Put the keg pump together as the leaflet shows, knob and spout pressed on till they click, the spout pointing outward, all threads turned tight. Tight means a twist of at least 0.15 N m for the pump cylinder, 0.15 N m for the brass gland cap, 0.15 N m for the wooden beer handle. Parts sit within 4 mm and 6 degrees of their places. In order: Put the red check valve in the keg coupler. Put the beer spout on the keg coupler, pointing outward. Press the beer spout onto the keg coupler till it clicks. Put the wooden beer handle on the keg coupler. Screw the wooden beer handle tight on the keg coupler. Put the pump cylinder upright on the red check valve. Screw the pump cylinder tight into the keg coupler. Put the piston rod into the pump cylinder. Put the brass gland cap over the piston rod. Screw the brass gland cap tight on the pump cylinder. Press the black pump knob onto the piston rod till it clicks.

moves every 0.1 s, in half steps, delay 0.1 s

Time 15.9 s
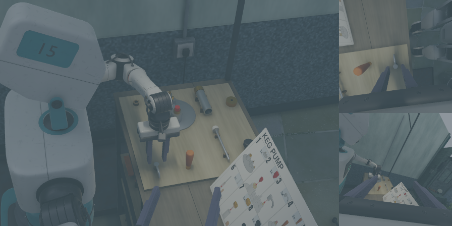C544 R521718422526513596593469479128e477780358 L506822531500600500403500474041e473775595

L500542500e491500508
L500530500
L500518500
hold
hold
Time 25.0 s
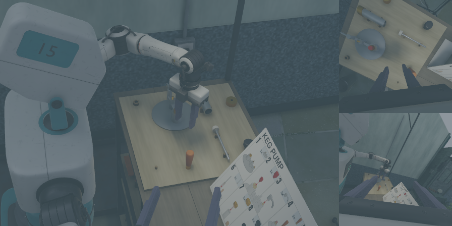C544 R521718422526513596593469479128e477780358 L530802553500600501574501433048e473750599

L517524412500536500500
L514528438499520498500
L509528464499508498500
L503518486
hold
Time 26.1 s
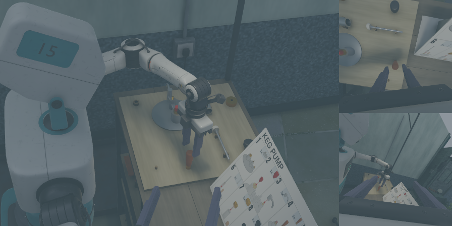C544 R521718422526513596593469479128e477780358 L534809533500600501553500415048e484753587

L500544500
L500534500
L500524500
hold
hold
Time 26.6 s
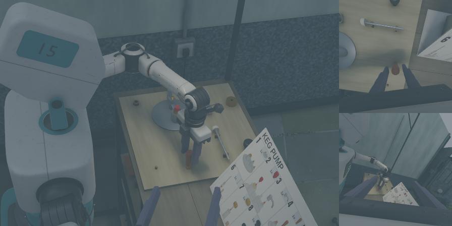C544 R521718422526513596593469479128e477780358 L534820533500600500553500415048e483758587

L500500500500500500460
L500500500500500500460
L500500500500500500460
L500500500500500500464
hold
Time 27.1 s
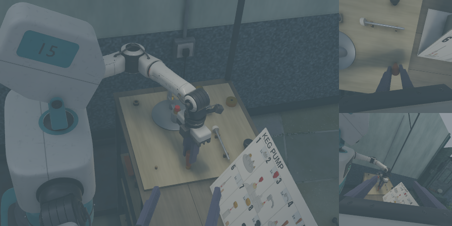C544 R521718422526513596593469479128e477780358 L534820533500600500553500415027e483759588

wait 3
L500482500
L499462503500498500500
L495444526500484500500
L490438553500466500500
L486444577500440500500
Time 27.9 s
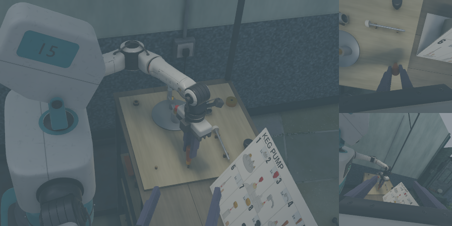C544 R521718422526513596593469479128e477780358 L534813535500600500558500418025e482755589

L483456588500420500500
L482462593500412500500
L481468596501412502500
L481472596501410502500
L482476598501410502500
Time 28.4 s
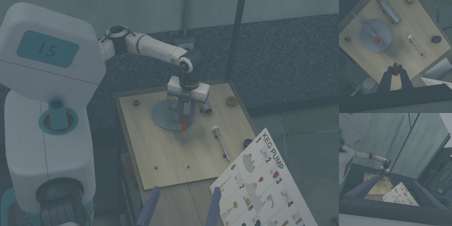C544 R521718422526513596593469479128e477780358 L530802556501600500595499469025e469750602

L482480598500410500500
L480484599500410500500
L481488600500412500500
L483492599500414500500
L482502590501428502500
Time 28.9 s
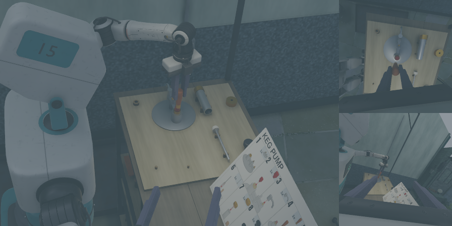C544 R521718422526513596593469479128e477780358 L524796586501600499581500559025e456749611

L484512578501446502500
L490522553501468502500
L496526528502488499500
L499518510502498499500
hold
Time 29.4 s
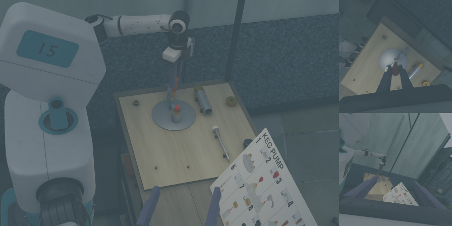C544 R521718422526513596593469479128e477780358 L521799603500600499549501587025e448751614

hold
L500504500
L500510500498500501500
L498518501e494498501
L500520500
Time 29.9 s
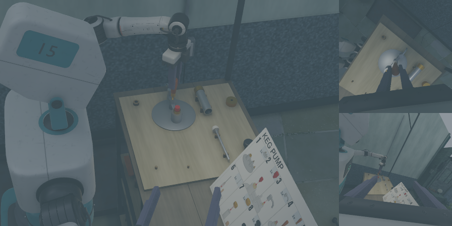C544 R521718422526513596593469479128e477780358 L520802604500600499549501587025e448751615

L500516500
L500514500
L500508500
hold
hold
L500504500500548500500
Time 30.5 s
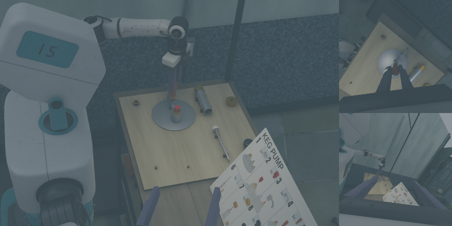C544 R521718422526513596593469479128e477780357 L520805604500600499549501587025e447752615

L500504500500596500500
L500504500500614500500
L500504500500616500500
L500502500500616500500
L500502500500616500500
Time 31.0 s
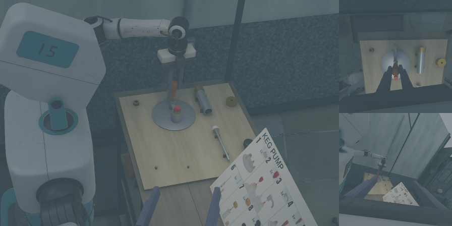C544 R521718422526513596593469479128e477780358 L520805604500600500596501527025e448752615

L500502500500616500500
L500502500500616500500e502494499
L500502500500614500500
L500502500500614500500
L500502500500614500500
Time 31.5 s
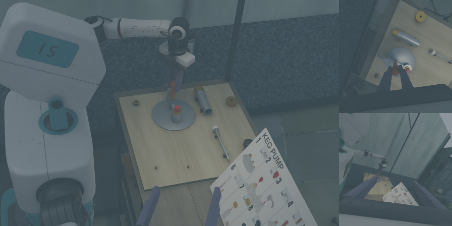C544 R521718422526513596593469479128e477780358 L520805604499600500568501427025e448752615

L500502500500616500500
L500502500500616500500
L500502500500614500500
L500502500500614500500
L500502500500614500500e496494500
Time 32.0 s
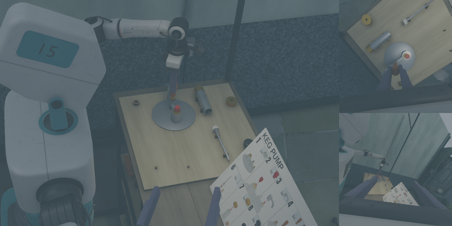C544 R521718422526513596593469479128e477780358 L520805604500600501467501406025e447752615

L500502500500614500500
L500502500500614500500
L500502500500616500500
L500502500500616500500
L500502500500614500500
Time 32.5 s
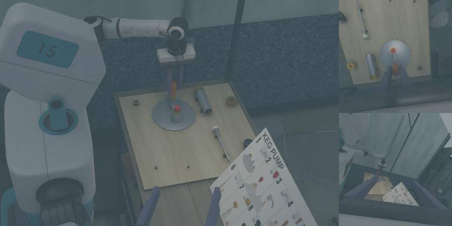C544 R521718422526513596593469479128e477780358 L520805604501600500401501486025e447752615

L500502500500614500500
L500502500500614500500
L500502500500614500500
L500502500500616500500e502496499
L500502500500610500500
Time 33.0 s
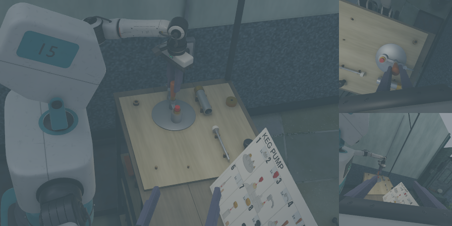C544 R521718422526513596593469479128e477780357 L520805604501600500433501574025e447753615

L500502500500586500500
L500502500500556500511
L500502500500528500500
L500502500500510500500
hold
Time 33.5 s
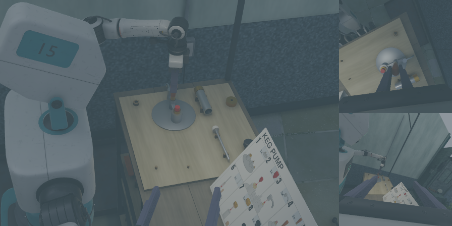C544 R521718422526513596593469479128e477780358 L520805604500600499504501600025e447752615

hold
hold
L500498500
hold
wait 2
L500500500500450500500
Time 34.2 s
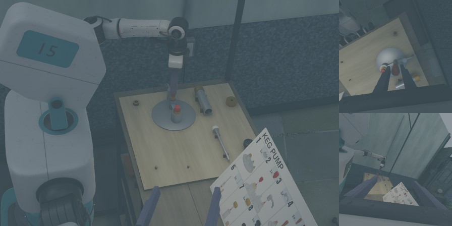C544 R521718422526513596593469479128e477780358 L520805604500600499506501600036e447752615

L500500500500400500500
L500500500500384500500
L500500500500384500500e497494499
L500500500500384500500
L502500499500382500500
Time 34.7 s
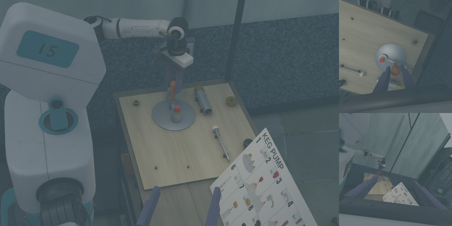C544 R521718422526513596593469479128e477780358 L520805604501600500424500565036e447752615

L502500499500382500500
L500500500500384500500
L500500500500384500500
L500500500500382500500
L500500500500382500500e497492499
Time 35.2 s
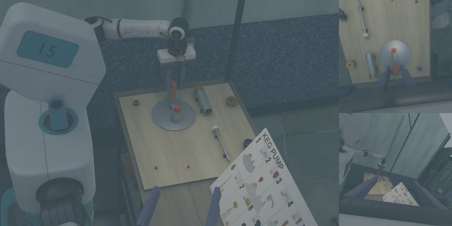C544 R521718422526513596593469479128e477780358 L520805604500600501408500461036e447752615

L500500500499384498500
L499500503500384500500
L500500500500382500500
L500500500500382500500
L500500500500384500500
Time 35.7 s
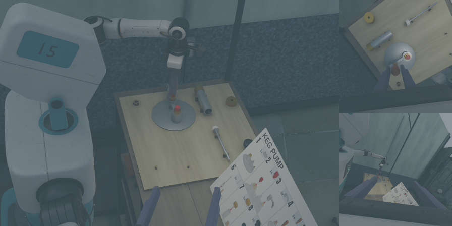C544 R521718422526513596593469479128e477780357 L520805604500600500483500401036e448752615

L500500500500384500500
L500500500500382500500
L500500500500382500500
L500500500501384502500
L500500500501384502500e497494499
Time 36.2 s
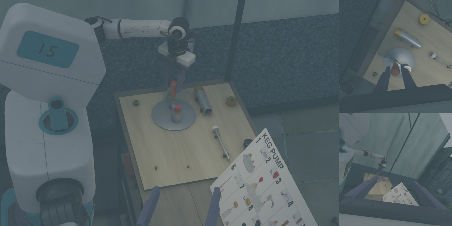C544 R521718422526513596593469479128e477780358 L520805604499600500587500451036e448753615

L500500500502382499500
L500500500502382499500
L500500500500384500500
L500500500498384501500
L500502500500388500500
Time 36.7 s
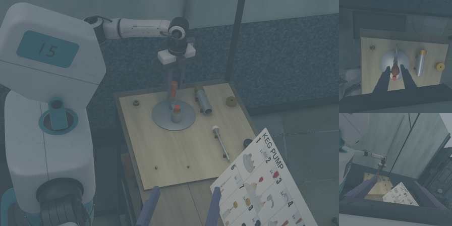C544 R521718422526513596593469479128e477780358 L520805604500600500583500556036e448752615

L500500500500410500500
L500500500500438500464
L500500500500468500500
L500500500500490500500
hold
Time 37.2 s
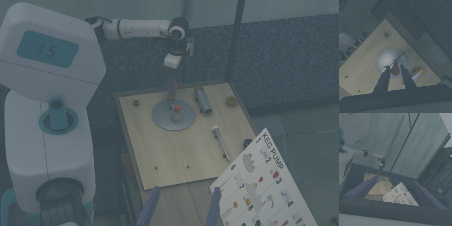C544 R521718422526513596593469479128e477780358 L520806604500600500535500594030e447753615

hold
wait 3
L500500500500550500500
L500500500500598500500e497494499
L500500500500616500500
L500500500500616500500
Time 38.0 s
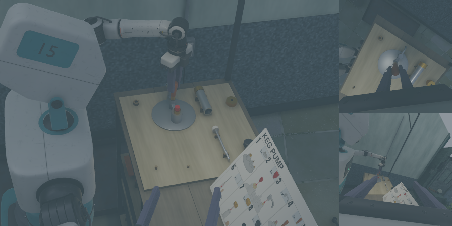C544 R521718422526513596593469479128e477780358 L520806604500600500566500575025e447752615

L500500500500616500500
L500500500500618500500
L500500500500618500500
L500500500500618500500
L500500500500618500500
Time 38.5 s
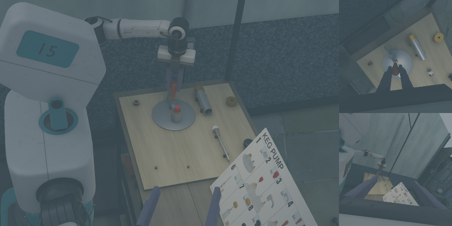C544 R521718422526513596593469479128e477780358 L520806604500600500597500474025e448753615

L500500500500616500500e502494499
L500500500500616500500
L501500502500618500500
L501500502500618500500
L500500500500616500500
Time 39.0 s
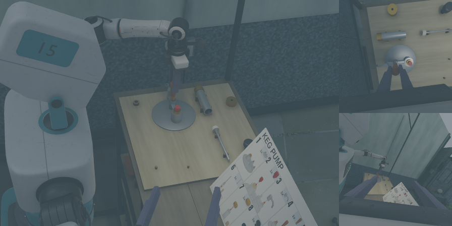C544 R521718422526513596593469479128e477780358 L520806604500600500519500402025e448752615

L500500500500616500500
L500500500500618500500
L500500500500618500500
Re499500498 L500500500500618500500e498494501
L500500500500616500500
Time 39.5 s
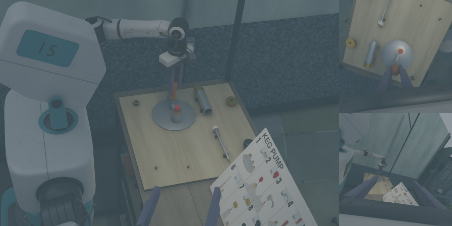C544 R521718422526513596593469479128e477780358 L520806604500600500420500439025e447753615

L500500500500616500500
L500500500500618500500
L500500500500618500500
L500500500500616500500
L500500500500616500500
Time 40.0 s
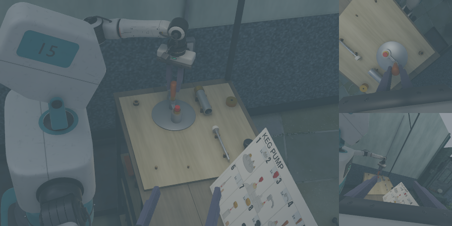C544 R521718422526513596593469479128e477780358 L520806604500600500411500545025e447752615

L500500500500618500500e497494499
L500500500500614500500
L500500500500590500500
L500500500500562500511
L500500500500534500500
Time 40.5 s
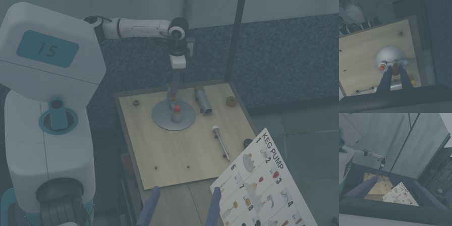C544 R521718422526513596593469479128e477780358 L520806604500600500492500600025e447752615

hold
hold
hold
hold
L500500500500450500500
L500500500500402500500
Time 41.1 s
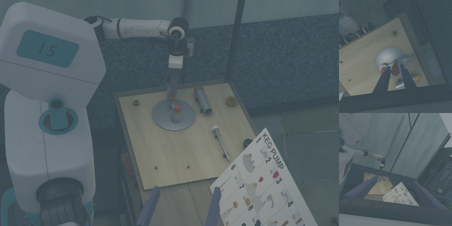C544 R521718422526513596593469479128e477780358 L520806604500600500507500600036e447752615

L500500500500384500500
L500500500500382500500
L500500500500382500500
L500500500500384500500e497496499
L500500500499384498500
